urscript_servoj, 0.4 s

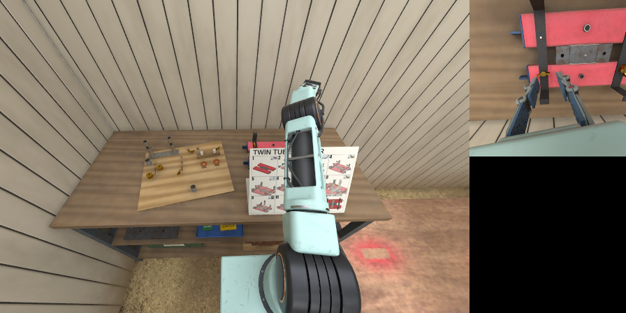R joints 7 72 -33 41 33 73 139, 685 -214 97, 0 0 -100, -20 98 0, 43. Torso joints 444. Base. Head -2 48. Camera -2 132 728, 66 -2 -75, -3 -100 0
servoj([0.1243, 1.2581, -0.5801, 0.7204, 0.5790, 1.2691, 2.4291])
rq_move(176)
set_torso([0.444])
set_base([0.000, 0.000, 0.0000])
set_head([-0.0332, 0.8448])

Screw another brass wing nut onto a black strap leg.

servoj([-0.0033, 1.1460, -0.4874, 0.8532, 0.4722, 1.2323, 1.9286])
rq_move(231)
set_base([0.000, 0.000, 0.0001])
